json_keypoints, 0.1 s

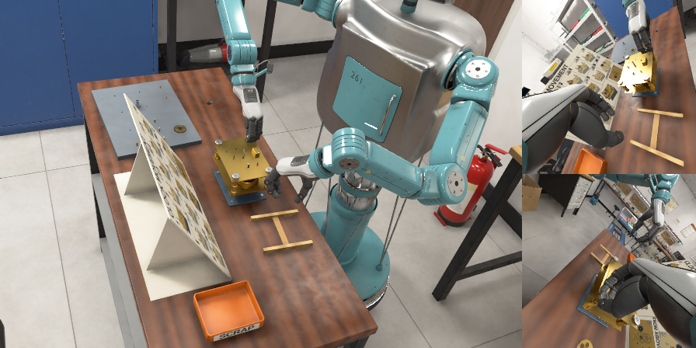R 432 -139 969, 3 3 -100, 45 89 4, 8, tips 15 35 123, 24 60 125, 5 58 125. L 559 124 1031, -1 0 -100, -42 91 0, 33, tips 16 -23 124, 21 -71 126, 4 -71 126. Base. Camera 1267 646 1892, -55 -48 -68, -73 67 12
{"right": {"points": [429.4, -143.4, 1089.3, 426.2, -152.1, 968.8, 438.8, -126.7, 970.0], "thumb": [15.2, 35.3, 123.4], "index": [24.1, 59.7, 124.8], "middle": [5.4, 57.8, 124.7]}, "left": {"points": [559.3, 123.9, 1150.9, 547.5, 147.9, 1030.9, 569.8, 99.5, 1030.8], "thumb": [15.6, -22.7, 124.4], "index": [20.9, -71.0, 125.7], "middle": [4.2, -71.1, 125.5]}, "base": [0.0, 0.0, 0.000]}

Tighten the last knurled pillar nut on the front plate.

{"right": {"points": [427.5, -143.0, 1089.2, 424.6, -146.4, 968.9, 437.8, -131.4, 969.8], "thumb": [17.4, 49.4, 118.6], "index": [22.7, 52.4, 122.7], "middle": [5.4, 51.1, 121.8]}, "left": {"points": [559.2, 123.3, 1150.8, 547.4, 147.7, 1030.8, 569.8, 98.7, 1030.7], "thumb": [15.4, -21.9, 124.6], "index": [20.9, -71.1, 125.9], "middle": [4.2, -71.3, 125.6]}}
